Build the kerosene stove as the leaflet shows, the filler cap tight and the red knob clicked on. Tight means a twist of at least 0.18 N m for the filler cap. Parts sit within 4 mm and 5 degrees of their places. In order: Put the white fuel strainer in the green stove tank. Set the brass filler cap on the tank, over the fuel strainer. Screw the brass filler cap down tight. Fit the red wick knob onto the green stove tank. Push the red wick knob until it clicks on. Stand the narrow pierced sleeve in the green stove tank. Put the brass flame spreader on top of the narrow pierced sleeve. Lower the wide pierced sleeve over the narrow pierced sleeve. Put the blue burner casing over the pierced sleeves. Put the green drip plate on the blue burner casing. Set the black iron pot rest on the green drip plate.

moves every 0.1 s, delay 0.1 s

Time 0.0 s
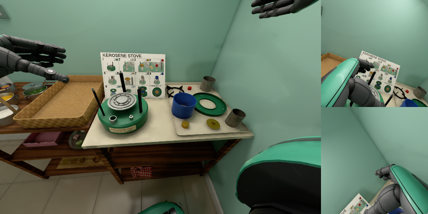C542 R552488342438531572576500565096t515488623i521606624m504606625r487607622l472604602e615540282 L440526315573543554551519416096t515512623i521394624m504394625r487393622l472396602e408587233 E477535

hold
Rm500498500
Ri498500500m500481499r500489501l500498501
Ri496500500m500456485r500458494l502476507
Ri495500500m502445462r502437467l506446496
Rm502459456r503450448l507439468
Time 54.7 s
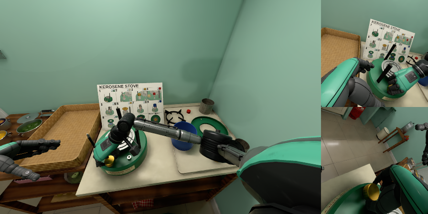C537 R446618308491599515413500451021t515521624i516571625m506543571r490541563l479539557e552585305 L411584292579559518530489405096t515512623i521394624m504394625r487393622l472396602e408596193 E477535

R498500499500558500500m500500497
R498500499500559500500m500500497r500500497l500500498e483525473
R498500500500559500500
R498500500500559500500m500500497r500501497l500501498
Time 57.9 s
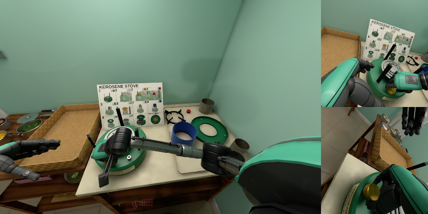C537 R445618308505599516404500530021t514522624i515571625m507543569r491540562l479540555e546594295 L411584292578559518530489405096t515512623i521394624m504394625r487393622l472396602e408596193 E477535

R498500500500552500500m500500497r499500497l500500498
R498499500500549499500e459506479
R499499500500532499500m500500497r500501497l500501498
Rt511529491
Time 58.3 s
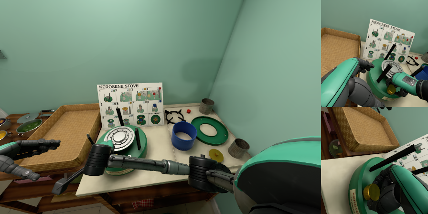C537 R445618308513599509444500583020t508522624i516571625m507543566r490540559l479540553e533597287 L411584292579559518530489405096t515512623i521394624m504394625r487393622l472396602e408596193 E477535

hold
R502499500500501499500t515529492m500501498r500501499l500501499
Rt511522495i501478494m500501499
R501499499500497499500t503508499i500492499
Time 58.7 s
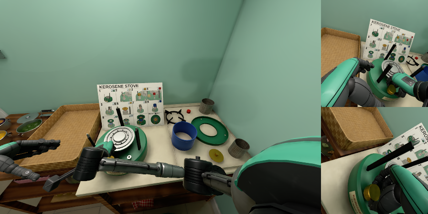C537 R445618308513599509448500585020t508522624i517571625m507544563r490541557l478541551e532597287 L411584292579559518530489405096t515512623i521394624m504394625r487393622l472396602e408596193 E477535

R501499499500490499500t499500500i500501500m500499501r500499500l500499501
R502500499500473500500t499499500i500501500
R503500500500456500500t499498500i500501500
R503500500500446500500t499498500i500501500
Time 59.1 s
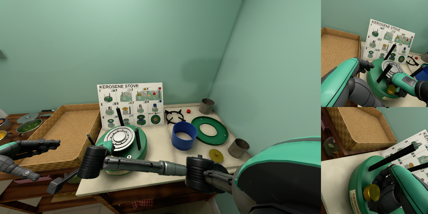C537 R445618308511599512428500569024t508520624i516574626m507543564r490540557l478541552e541596291 L411584292579559518530489405096t515512623i521394624m504394625r487393622l472396602e408596193 E477535

R503499500500447501500t501495500i500503500m500500502r500500502l501500501e536482527
R502498500500465502500t504496500i499505500m500500506r500500504
Rt506498500i499504500m500500506r500500507l501499505
R499500499499497500500t505501500i499500499m500500506
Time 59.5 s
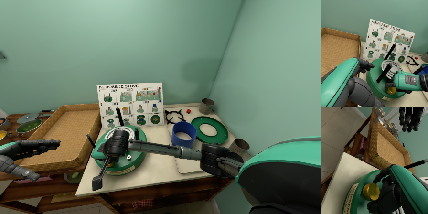C537 R445618308502598517401499517030t510515624i516578626m507543568r490540560l479540553e550591298 L411584292578559518530489405096t515512623i521394624m504394625r487393622l472396602e408596193 E477535

Rt504501500m500501504r500500504l500499503
Ri500499500m500501503r500500502l500500502
Rr500500502l500500502
hold
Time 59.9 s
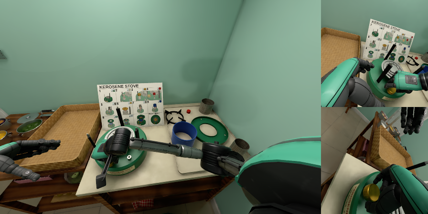C537 R445618308502599517401500516029t515516624i515577625m507544573r490540566l479539558e550591298 L411584292579559518530489405096t515512623i521394624m504394625r487393622l472396602e408596193 E477535

R501499500m500500501l500500502
Rl500500501
hold
R500500501
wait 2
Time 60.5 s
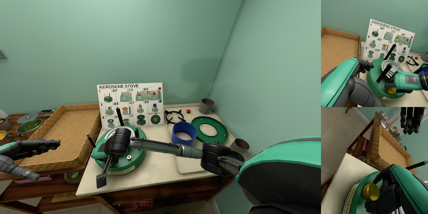C537 R445618308502599516401500516029t515516624i515577625m507544574r490540566l478539560e550591298 L411584292579559518530489405096t515512623i521394624m504394625r487393622l472396602e408596193 E477535

R500500500500501500500t501505500i500495500
R500500500500502500500
R500500499500503500500t500504500i500495500
R500499499500504500500t500500501i500499500
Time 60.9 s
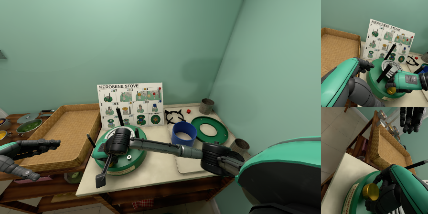C537 R445618308503599516402500519024t515519624i515574626m507544574r490540566l478539560e550591298 L411584292579559518530489405096t515512623i521394624m504394625r487393622l472396602e408596193 E477535

R500499500500505500500t501510499i501489498m500500498r500500499l500500499
R500500500500508500500t502521495i502478494m500500497r500500497l501500497
R499500500500525500500t503528492i504472491m500500497
R498500500500543500500m500500497r500500497l501501497
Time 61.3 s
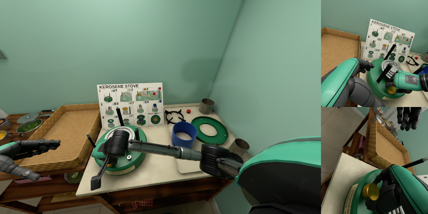C537 R445618308505599515406500535021t513521624i516572625m507544571r490540564l479539557e547593296 L411584292578559518530489405096t515512623i521394624m504394625r487393622l472396602e408596193 E477535

R498500501500553499500t505529492i503472491m500500497r500500497l501500498
R498499500500552499500t510529491m500500497r500500497l500500498
R499499499501535499500t515529491m500500497r500500497l500500498
R499498498501515500500
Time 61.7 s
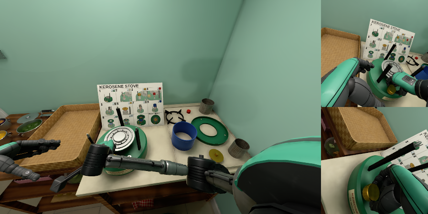C537 R445619309514599509446500584019t504523623i517570625m507544568r491540560l479540554e534597286 L411584292579559518530489405096t515512623i521394624m504394625r487393622l472396602e408596193 E477535

R499498497t520528492m500500497r500501497l500501498
hold
Rt516522495i501480494
R496498496499501500500t503507499i501493499m500500501r500499501
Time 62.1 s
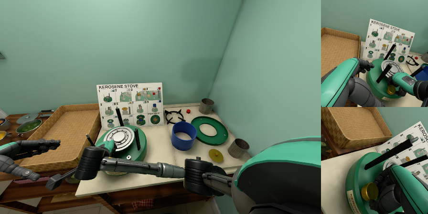C537 R445619309514599509449499586018t507523623i515570625m507544565r491541558l479541553e532597286 L411584292578559518530489405096t515512623i521394624m504394625r487393622l472396602e408596192 E477535

R496498496500502500500t497499500i501500500m500500502l500499501
R497498496500501500500t498498500i501501500
R498498496500499500500t500498500i501501500
Rt501498500i501501500
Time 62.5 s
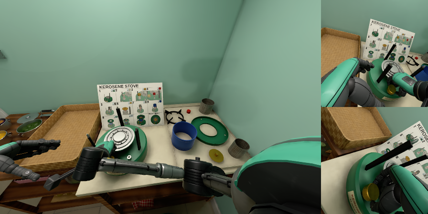C537 R445618308514599509450499586023t503521623i516574625m507544567r491540559l479540553e532598286 L411584292579559518530489405096t515512623i521394624m504394625r487393622l472396602e408596193 E477535

R499497500500501500500t503493500i501504500m500500501r500500502l500500501
R500488501500501499500t507492501i500509500m500500504r500500503l500500503
R501476503500499499500t508494501i499508500m500500505r500500503l500500504
R506465512500499499500t507497501i499503500m500500505l501500504e495489515
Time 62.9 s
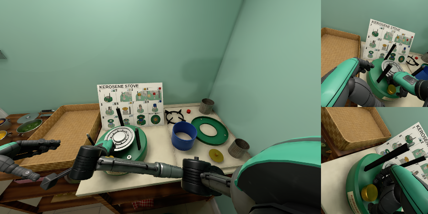C537 R445613309514599509449500586034t510514624i516582625m507544570r491540562l478540556e530596287 L411584292579559518530489405096t515512623i521394624m504394625r487393622l472396602e408596193 E477535

R511461523500500499500t505500500i499499500r500500502l501499503
R517463535501501498500m500500502r500500502l500500502
R521468541501502497500l500500501
R525474544501502497500r499500502e513483526
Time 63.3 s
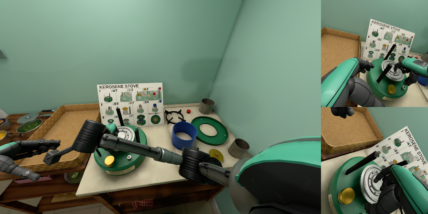C537 R451598321517598510450500587034t514514624i515581625m507544574r491540564l479539559e531591295 L411584292579559518530489405096t515512623i521394624m504394625r487393622l472396602e408596193 E477535

R527478545502502497500e523475534
R529480546502502497500e528473534
R530482546r500501501e526479524
R532485545501502498500
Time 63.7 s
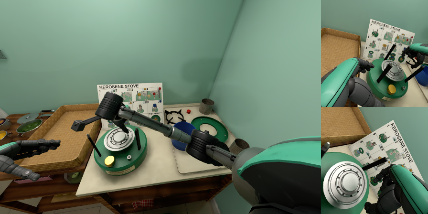C537 R463590340521597511453500588033t514514624i515581625m507544574r490540565l479539559e540581307 L411584292579559518530489405096t515512623i521394624m504394625r487393622l472396602e408596193 E477535

R533487545502502497500
R534489544502502497500
R535491544502502497500
R537492543
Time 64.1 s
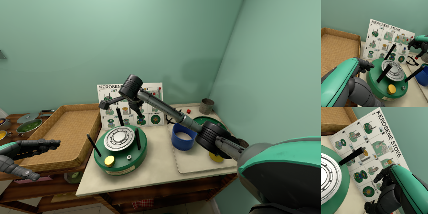C537 R475586356524596512455500589033t514514624i515581625m507544574r490540566l479539559e547578310 L411584292579559518530489405096t515512623i521394624m504394625r487393622l472396602e408596193 E477535

R537494542501501498500
R538497542502502497500
R539499541502502497500
R541500540502502497500e523490503
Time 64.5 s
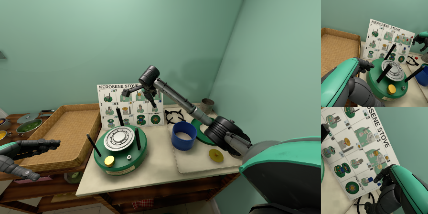C537 R493584376529595513457500590033t515514624i515581625m507544574r490540566l479539559e558574313 L411584292579559518530489405096t515512623i521394624m504394625r487393622l472396602e408596193 E477535

R542502539501502497500e522490502
R543505538501502497500e517495499
R543507537502502498500e515498497
R543511535502502498500
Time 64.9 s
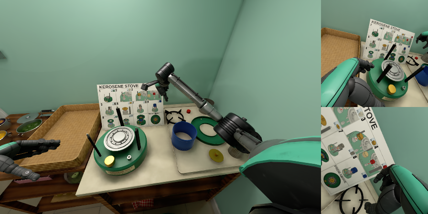C537 R511585391532594514460501592033t515514624i515581625m507544574r490540566l479539559e566571313 L411584292578559518530489405096t515512623i521394624m504394625r487393622l472396602e408596193 E477535

R543513534502502497500
R543518532502502497500
R543521530502501497500
R542526528501501497500
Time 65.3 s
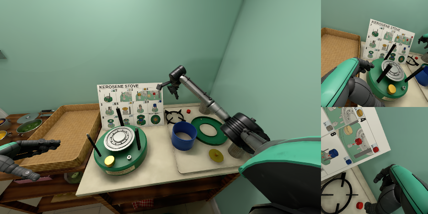C537 R529592405537592515462500593033t515514624i515581625m507544574r490540566l479539559e571570312 L411584292579559518530489405096t515512623i521394624m504394625r487393622l472396602e408596193 E477535

R540530525501502497500
R537536522502502497500
R534541519502502497500
R530546515502502497500
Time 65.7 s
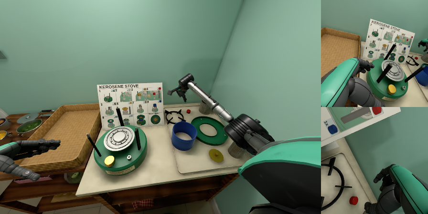C537 R545606415541590515465501594033t515514624i515581625m507544574r490540566l479539559e573571311 L411584292578559518530489405096t515512623i521394624m504394625r487393622l472396602e408596193 E477535

R524548512
R517544508501501498500
R511536504
R504521501
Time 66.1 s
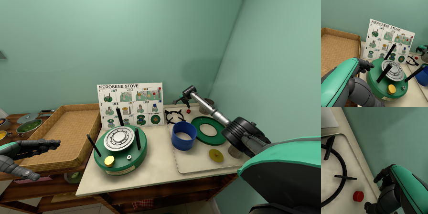C537 R553624418543589515466501594033t515514624i515581625m507544574r490540566l479539559e570574310 L411584292578559518530489405096t515512623i521394624m504394625r487393622l472396602e408596193 E477535

hold
R500500500501500500500
hold
hold
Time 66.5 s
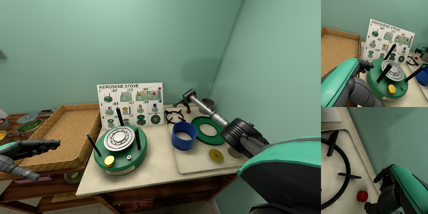C537 R554626419544589515466500594033t515514624i515581625m507544574r490540566l479539559e570574310 L411584292578559518530489405096t515512623i521394624m504394625r487393622l472396602e408596193 E477535

R506510500501500500500t501502500i500498500
R512521501502500500500t501505500i500495500
R514525501t501501500i500498500
R512522502t500507499i500493499r500500499
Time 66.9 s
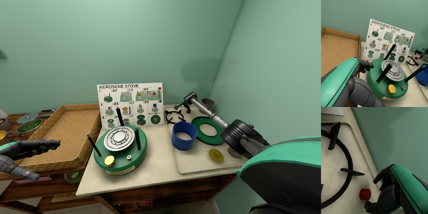C537 R557632419544588517467499594029t515517624i515577625m507544574r490540566l479539559e570576309 L411584292578559518530489405096t515512623i521394624m504394625r487393622l472396602e408596193 E477535

R509516502501500499500t500499500i500501500r500500501
R505511502r500500501
R502505501
R501501500
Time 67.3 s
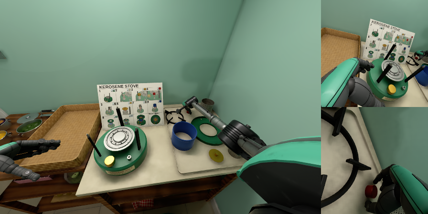C537 R560638420544588517467498594029t515516624i515578625m507544574r490540567l479539559e568576309 L411584292579559518530489405096t515512623i521394624m504394625r487393622l472396602e408596193 E477535

hold
Rr500500499
Rt500503500i500497500
Rt500505500i500495500
Ri500495500
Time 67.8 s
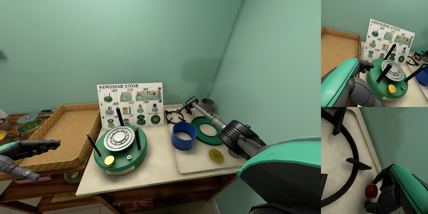C537 R560638420544588518467498594026t515518624i515576625m507544574r490540566l479539559e568576309 L411584292579559518530489405096t515512623i521394624m504394625r487393622l472396602e408596193 E477535

Rt500504500i500495500
Rt500503500i500495500
Rt500503500i500495500
R500500500t500503500i500495500
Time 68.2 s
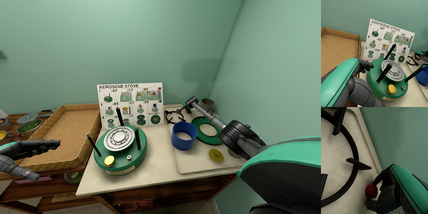C537 R560637420544588518467498594019t515522624i515569625m507544574r490540566l479539559e568576309 L411584292579559518530489405096t515512623i521394624m504394625r487393622l472396602e408596193 E477535

Rt500504500i500495500
Ri500495500
Rt500506499i501493498
Rt501514496i502485495m500500497r500500497l500500498
